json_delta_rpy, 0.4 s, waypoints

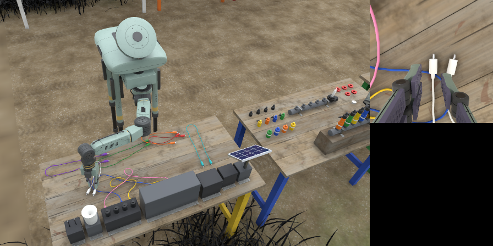R 705 -457 901, 13 -2 -99, -47 -88 -4, 26. Base. Camera 1762 -496 2399, -62 34 -71, 42 91 7

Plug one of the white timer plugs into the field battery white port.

{"arm": {"position": {"x": 5.2, "y": -2.6, "z": -53.3}, "rotation": {"roll": 1.2, "pitch": 7.5, "yaw": -0.5}}, "base": {"forward": 0.0, "left": -0.1, "turn_left": 0.0}}
